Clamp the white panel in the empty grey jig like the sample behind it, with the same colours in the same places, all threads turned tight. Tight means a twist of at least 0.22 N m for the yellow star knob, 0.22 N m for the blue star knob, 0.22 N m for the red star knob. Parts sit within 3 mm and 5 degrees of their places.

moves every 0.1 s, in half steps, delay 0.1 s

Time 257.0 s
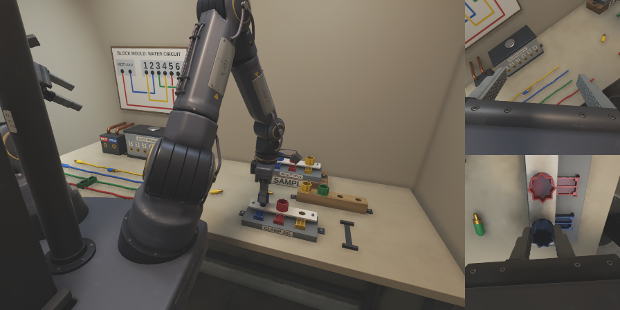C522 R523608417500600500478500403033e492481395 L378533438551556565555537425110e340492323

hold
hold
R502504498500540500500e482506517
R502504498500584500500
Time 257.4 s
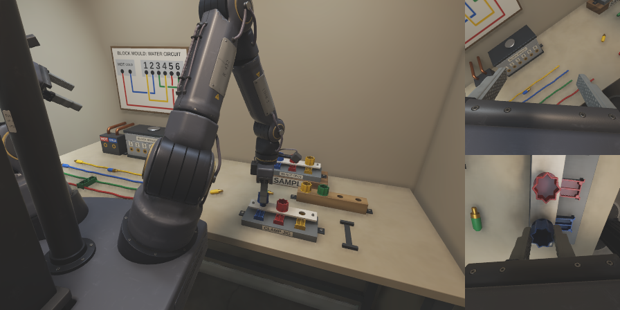C522 R523608417500600500481500402033e493481394 L378533438551556565555537425110e340492323

R500504498500606500500
R500504498500610500500e461516536
R500504498498610500500
R500504498498612500500
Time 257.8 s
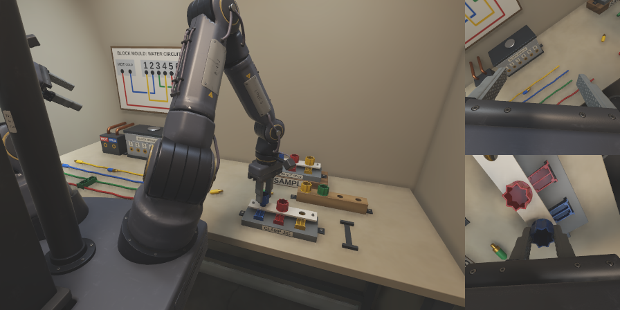C522 R523608417500600500414500449033e483484402 L378533438551556565555537425110e340492323

R500504500500610500500
R500504500500610500500e458528539
R500504500500610500500
R500504500500612500500e456534539
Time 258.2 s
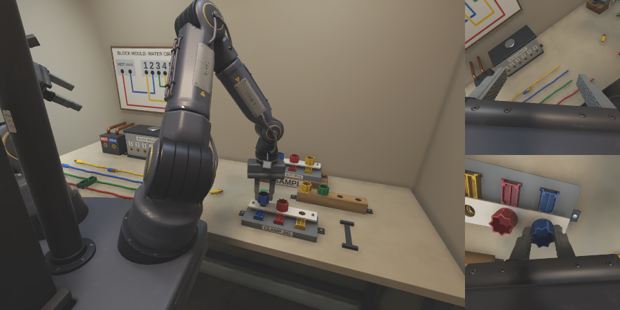C522 R523608417500600500401500514033e478487407 L378533438551556565555537425110e340492323

R502504500500610500500
R502504500500610502500e461538536
R502504500500610500500
R502504500498610500500
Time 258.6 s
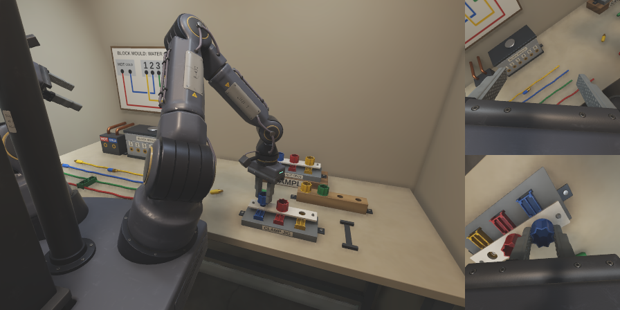C522 R523608417499600501440499580033e469494414 L378533438551556565555537425110e340492323

R502504500500610500500e468540529
R502504500500610500500
R502504500500612500500
R502504500500612500500e473540524
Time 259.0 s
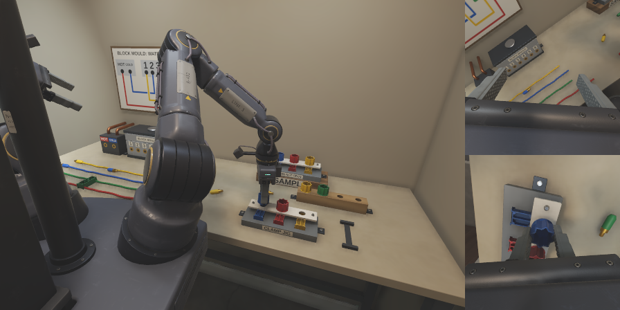C522 R523608417499600500514500599033e462501420 L378533438551556565555537425110e340492323

R502504500500612500500
R502504500500610500500
R502504500500612500500e479538520
R502504498500610500500
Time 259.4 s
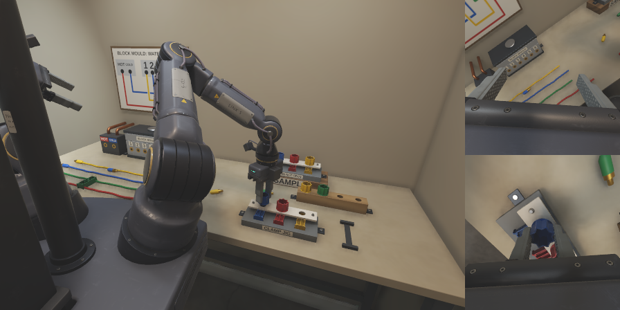C522 R523609417499600500585501552033e457510424 L378533438551556565555537425110e340492323

R502504498500612498500
R502504498500610498500e482534513
R502504498500612500500
R502504500500604500500e488532512
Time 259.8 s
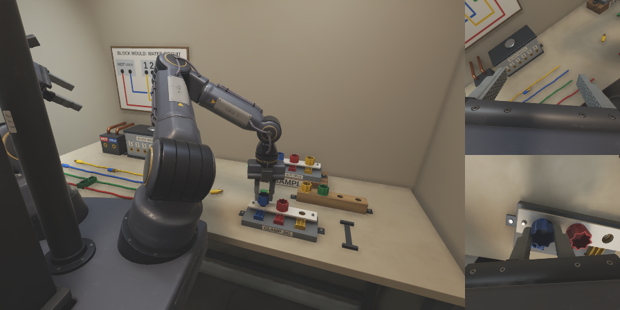C522 R523609417499600500599500486033e454515426 L378533438551556565555537425110e340492323

R502502500500568500500
hold
R502502500502506498500
hold
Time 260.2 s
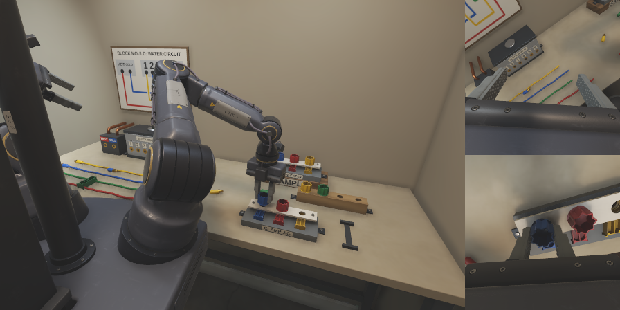C522 R523609417499600500586500449033e453518428 L378533438551556565555537425110e340492323

hold
R502502498502502500511
hold
hold
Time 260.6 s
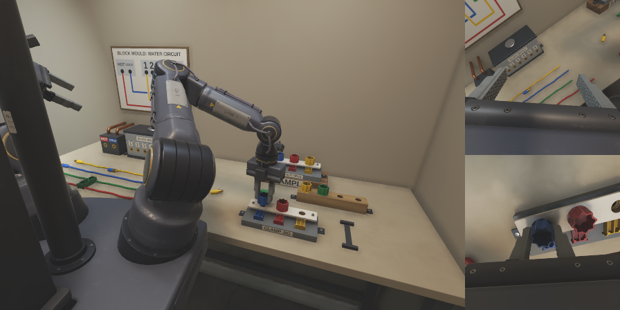C522 R523609417499600500586500449033e453518428 L378533438551556565555537425110e340492323

hold
R500500500
hold
R500498500500492500500
R500498500500456500500
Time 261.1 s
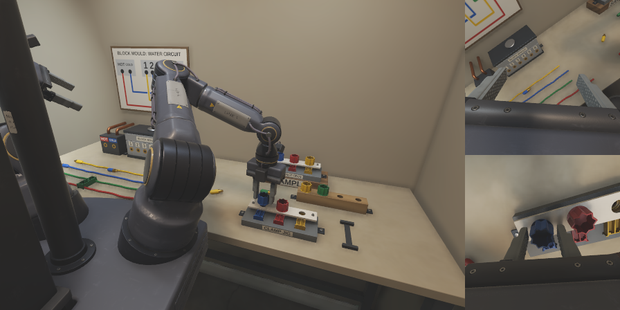C522 R523609417500600500586500449044e453519428 L378533438551556565555537425110e340492323

R500498500500416500500e507482495
R502498498500398500500
R502500498500392500500e513474490
R500500498502392500500
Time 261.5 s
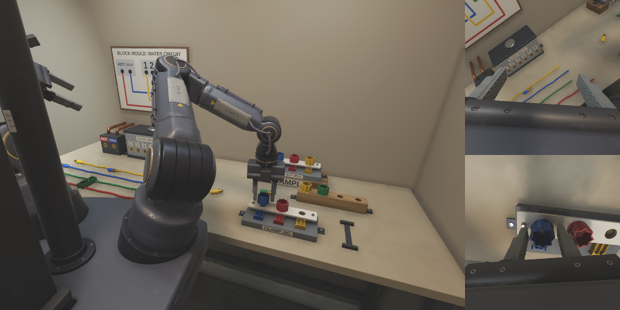C522 R523609417500600500600500505044e455514426 L378533438551556565555537425110e340492323

R500498498502390500500e514470488
R500498498500392500500
R500500498500392500500e516472487
R500500498500392500500
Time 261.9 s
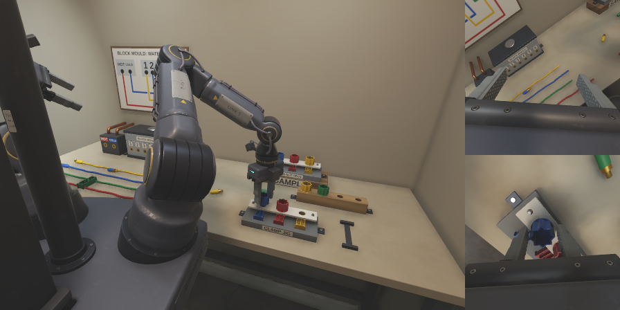C522 R523609417500600500574500568044e458509424 L378533438551556565555537425110e340492323

R502498498500392500500
R502498498500392500500e523466480
R500498498502392500500
R500498498500392500500e527468478
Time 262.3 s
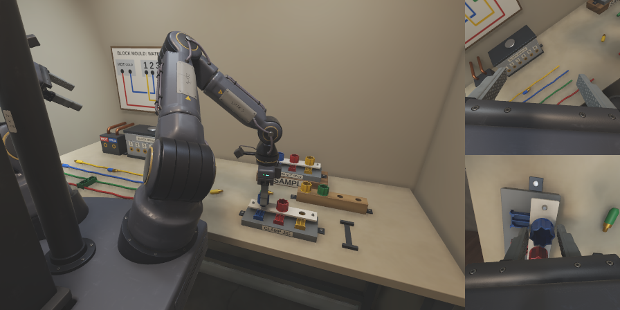C522 R523609417500600500504500600044e462502420 L378533438551556565555537425110e340492323

R500498498500394500500
R500500500500392500500e530468475
R500500498500394500500
R500498498500392500500e536470470
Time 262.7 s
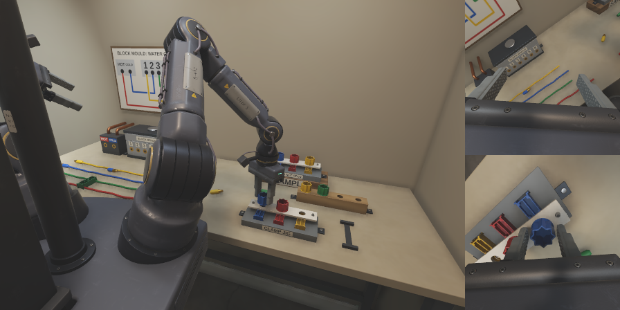C522 R523609417500600500425500567044e471493413 L378533438551556565555537425110e340492323

R500498498502392500500
R500498498500392500500e537472468
R500498498500392500500
R500498500500390500500e538480470
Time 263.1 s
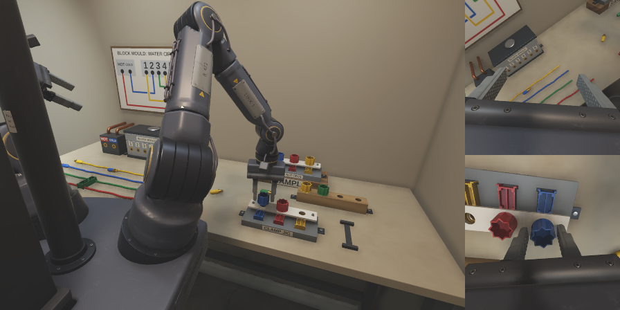C522 R523609417500600500400500494044e479486406 L378533438551556565555537425110e340492323

R500500498500394500500
R500500498500392500500
R500498498502402500500e534486472
R500498500502436500500
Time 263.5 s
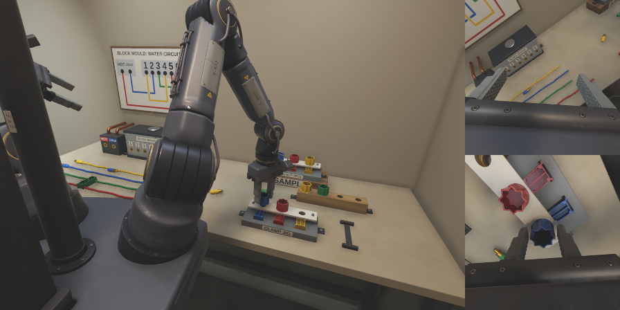C522 R523609417500600500427500432044e486484401 L378533438551556565555537425110e340492323

R500498498500474500500
hold
hold
R498500500500502500460
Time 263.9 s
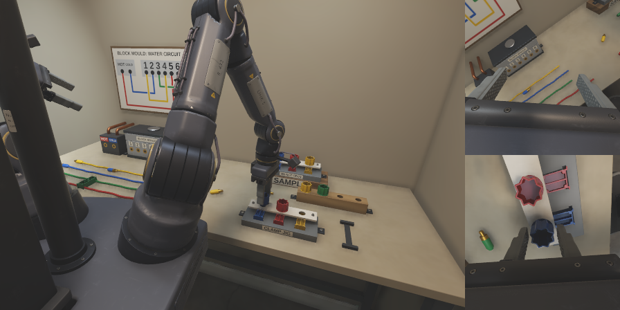C522 R523609417500600500449500414044e488483399 L378533438551556565555537425110e340492323

R500500500500502500460
R500500500500500500460
hold
R500500498500500500460
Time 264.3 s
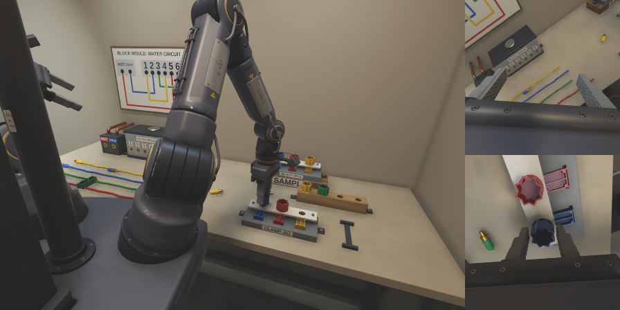C522 R523609418500600500449500414034e488483399 L378533438551556565555537425110e340492323

hold
R500498498500508500500
R500500498500544500500
R500500498500582500500
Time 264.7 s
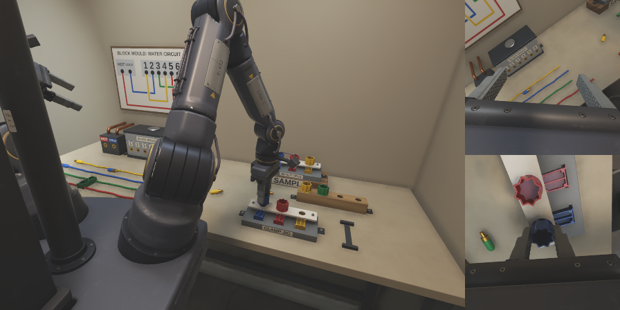C522 R523609417500600500445500417033e488483399 L378533438551556565555537425110e340492323

R500500498500604500500e460516531
R500500498500608500500
R500500500498608500500
R500500500498606500500e455528537
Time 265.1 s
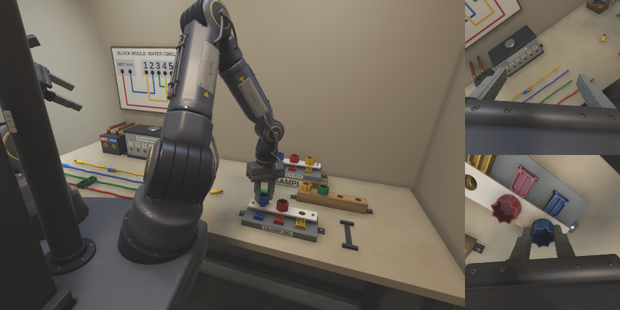C522 R523609417500600500403500477033e481485404 L378533438551557565555537425110e340492323

R500500500500606500500
R500500498500606500500e459530535
R500500498500608500500
R500500500500608500500e463536532
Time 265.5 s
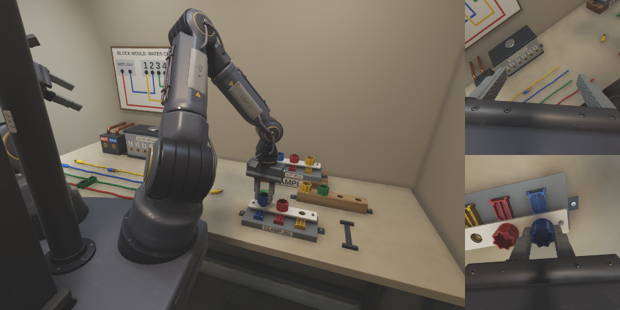C522 R523609417500600500415500552033e472491412 L378533438551556565555537425110e340492323

R500500498500606500500
R502500498500606500500e470536527
R502500498500608500500
R502500500500608500500e471538525
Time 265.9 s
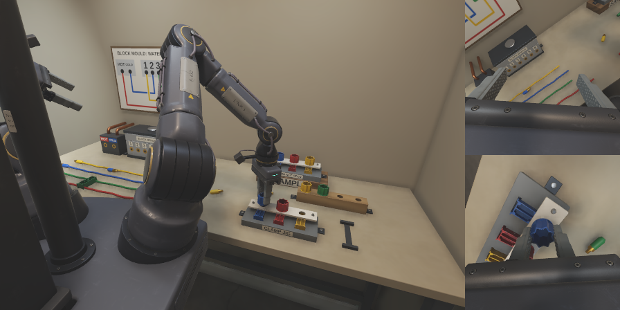C522 R523609417500600500485500599033e464500419 L378533438551556565555537425110e340492323

R502500500500610500500
R502502500500606500500e475536520
R502502500500608500500
R502500498500608498500e478534516
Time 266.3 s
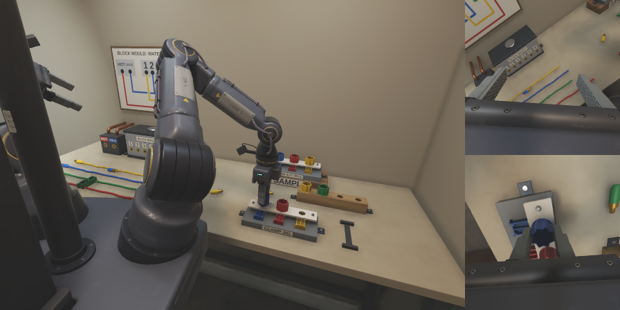C522 R523609417499600500552501585033e460506423 L378533438551556565555537425110e340492323

R502502498500608498500
R502502500500608500500e482532515
R502502500500608500500
R502502498500608500500e486530512
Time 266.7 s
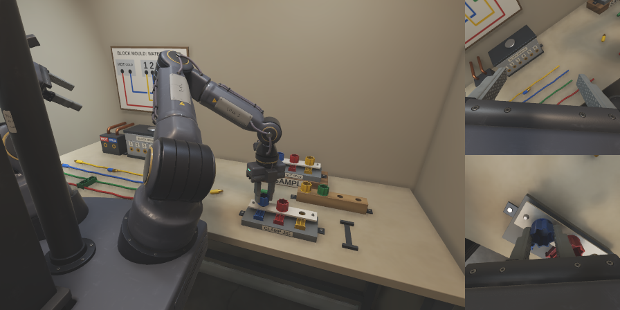C522 R523610417499600500597501523033e456513426 L378533438551556565555537425110e340492323

R502502498500606498500
R502502498500600498500e487526508
R502500498502566498500
hold
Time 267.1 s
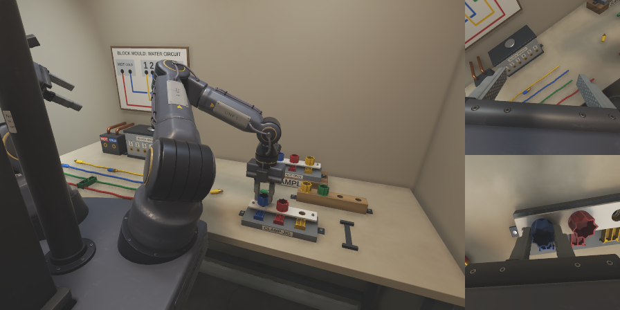C522 R523610417499600500588500453033e453519428 L378533438551556565555537425110e340492323

R502500500500504500500
hold
hold
R502500498502500500511
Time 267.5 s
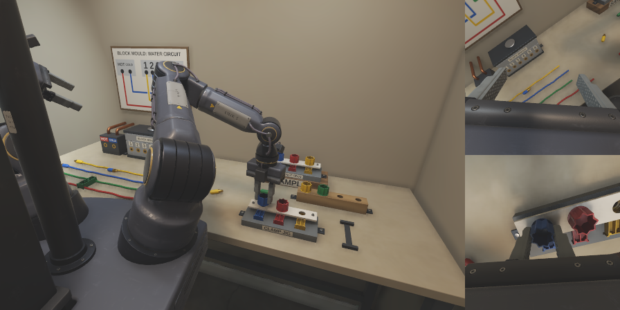C522 R523610417499600499586500449033e453519428 L378533438551556565555537425110e340492323

hold
hold
hold
R500500498500492500500
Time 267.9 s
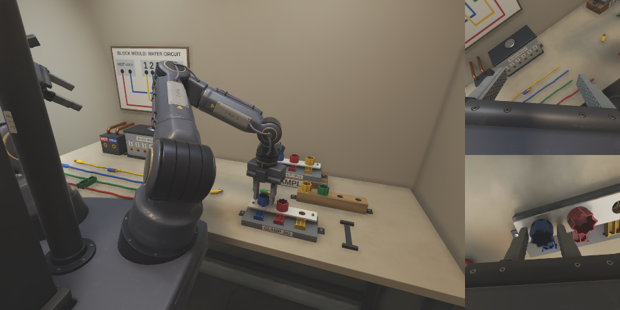C522 R523610417499600500586501448044e453519428 L378533438551556565555537425110e340492323

R500500498500456498500
R500498500500416498500e505482493
R500498498500398500500e509480493
R500500498500392500500
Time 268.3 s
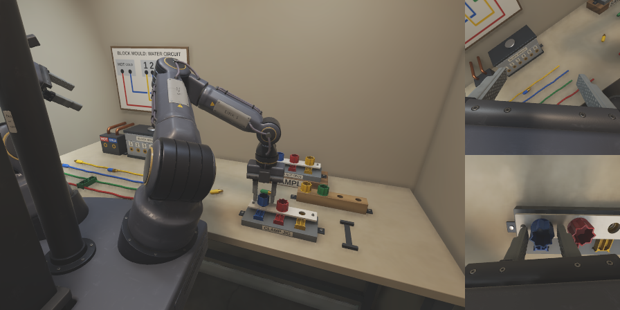C522 R523610417500600500600500497044e454516427 L378533438551556565555537425110e340492323

R500500498502394500500e515472490
R500498500502392500500
R500498498500392500500e516472487
R502498498500394500500
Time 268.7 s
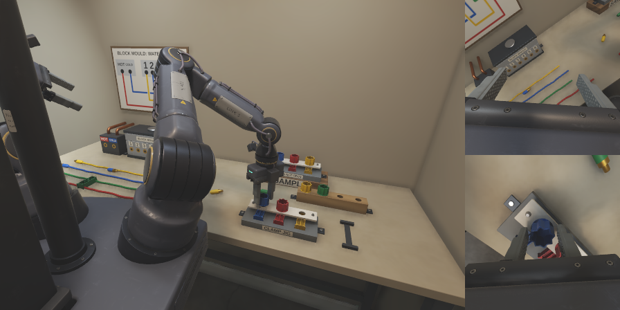C522 R523610418500600501580500561044e457511425 L378533438551556565555537425110e340492323

R500500498500392500500e520470485
R500500498500392500500
R500498498500394500500e522470482
R502498500500394500500
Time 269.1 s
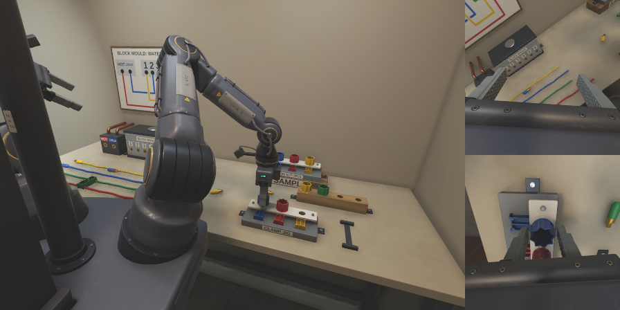C522 R523610417500600500513500599044e461504422 L378533438551556565555537425110e340492323

R500500498500394500500e525468480
R500500498500394500500
R500498498500392500500e530466475
R500498498500394500500
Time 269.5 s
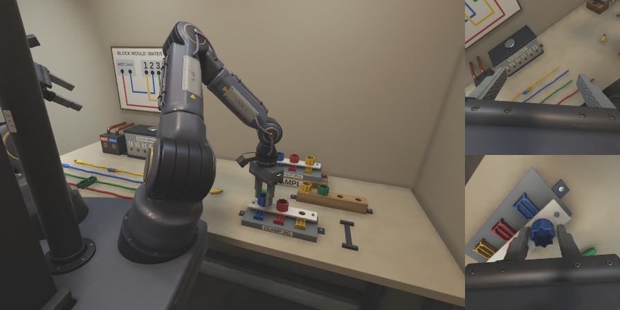C522 R523610417500600500432500573044e468496416 L378533438551556565555537425110e340492323

R500498498500392500500e534470470
R500498498502392500500
R500498498502392500500e538472470
R502500498500394500500
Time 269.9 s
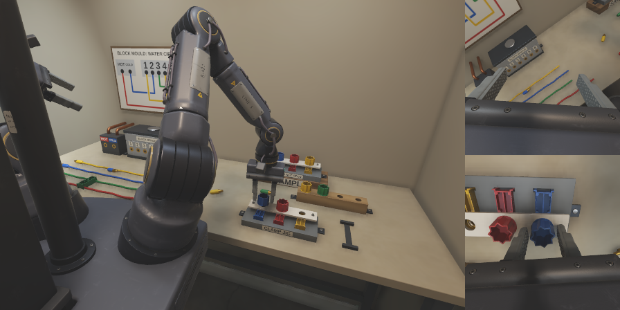C522 R523610417500600500401499513044e474490411 L378533438551556565555537425110e340492323

R500500498500394500500
R500500500500392500500e539480468
R500498498502394500500
R500498500502398500500e534486470
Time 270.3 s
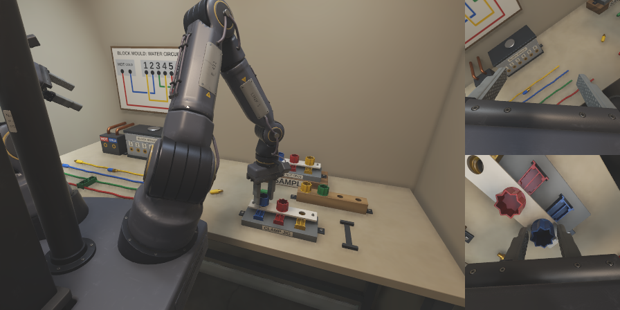C522 R523610418500600500427500432044e485484402 L378533438551556565555537425110e340492323

R500498498500438500500
R500500500500478500500
hold
R500498498
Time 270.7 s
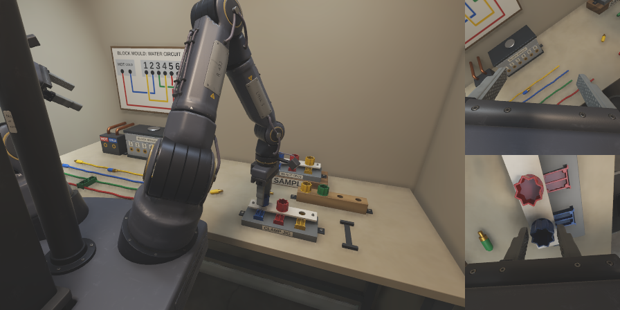C522 R523610418499600500449500414044e488484400 L378533438551556565555537425110e340492323

R500498498500502500460
R500500498500500500460
R500500498500500500460
hold
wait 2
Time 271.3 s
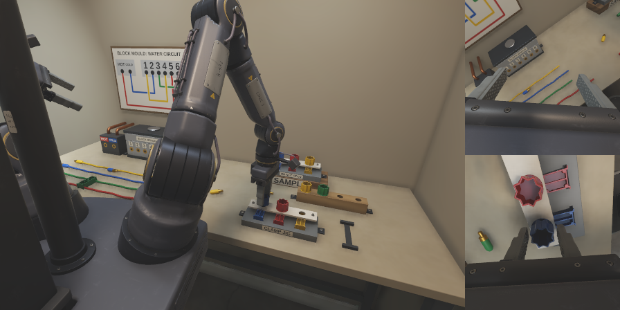C522 R523610417499600500449500414044e488484400 L378533438551556565555537425110e340492323

hold
R500500500500500500467
R500500500500508500500
R500500498500544500500
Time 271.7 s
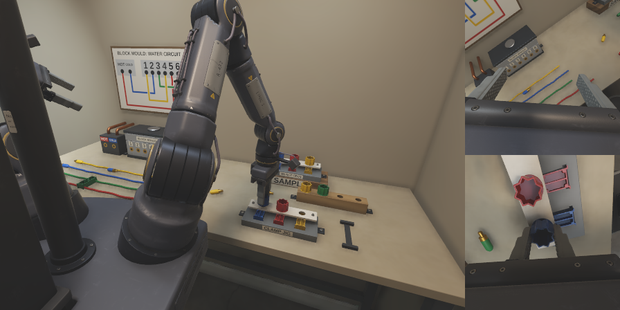C522 R523610417499600500449500414033e488484400 L378533438551556565555537425110e340492323

R500500498500584500500
R500500498498604500500e459518535
R500500500498608500500
R500500500498608500500e453526538
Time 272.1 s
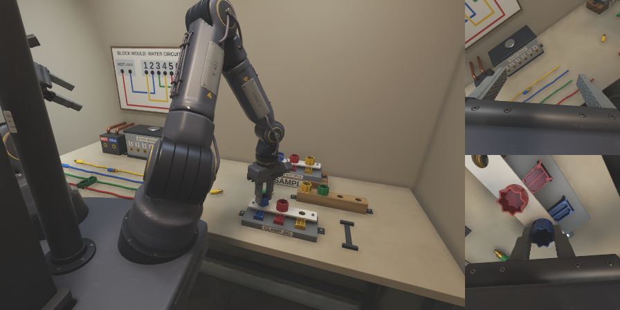C522 R523610417499600500409500458033e480487406 L378533438551557565555537425110e340492323

R500500498500606500500
R500500498500606500500e459530535
R500500498500608500500
R500500500500608500500
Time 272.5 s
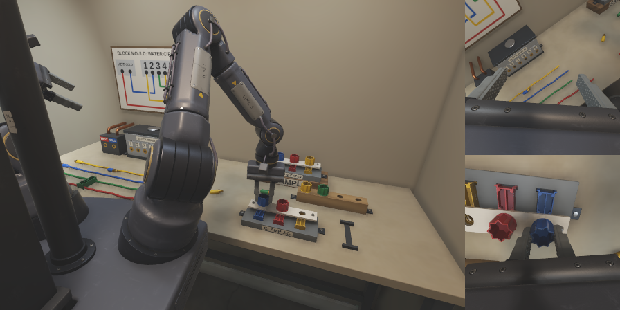C522 R523610417500600500403499524033e474491411 L378533438551556565555537425110e340492323

R500500500500608500500e464536530
R502500498500610500500
R502500498500608500500e468538527
R502502498500606500500
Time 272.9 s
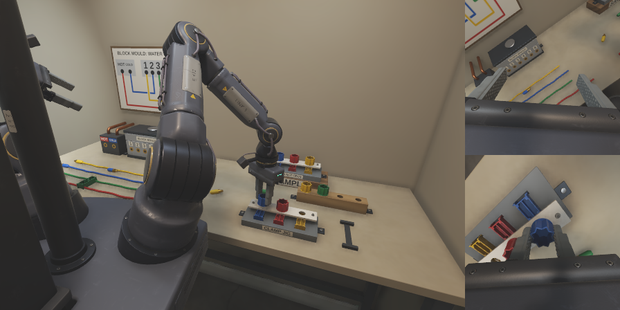C522 R523610417500600500450500586033e466498418 L378533438551557565555537425110e340492323

R500502500498606500500e473538522
R500502500500606500500
R502502498500606500500e477536520
R502502498500608500500
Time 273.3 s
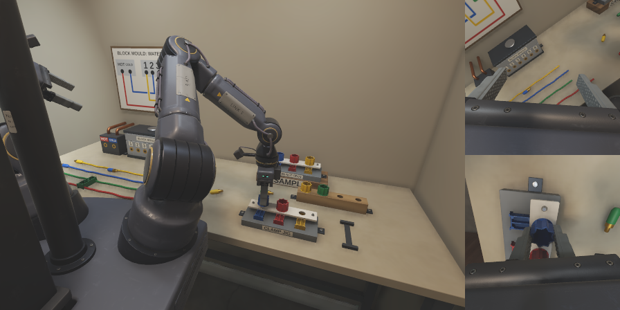C522 R523610417500600500525500597033e460505422 L378533438551556565555537425110e340492323

R502502500500606500500e482532517
R502502498500606500500
R502502498500608500500e484530513
R502502498500608498500
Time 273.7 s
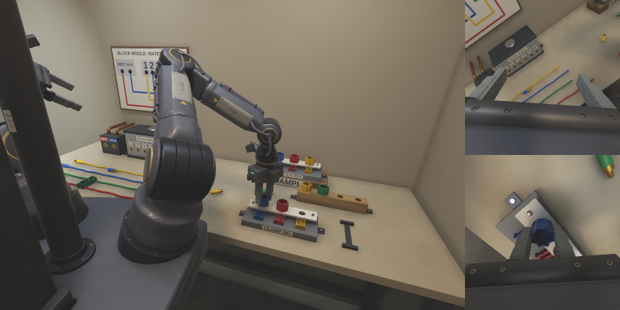C522 R523610417499600500586501551033e457512426 L378533438551556565555537425110e340492323

R502502500500608498500e483530511
R502502498502608500500
R502502498502600500500e489524510
R502502500502566500500
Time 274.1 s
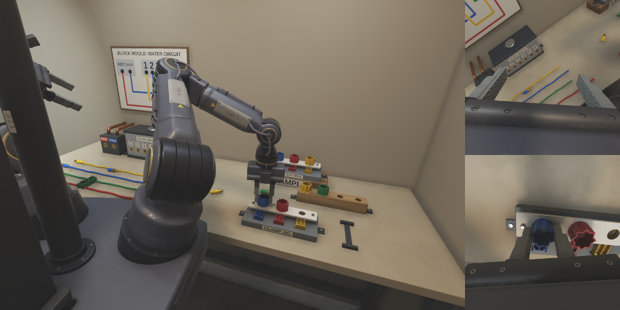C522 R523611417499600500597501476033e454518428 L378533438551556565555537425110e340492323

hold
hold
hold
R502502500502500498511
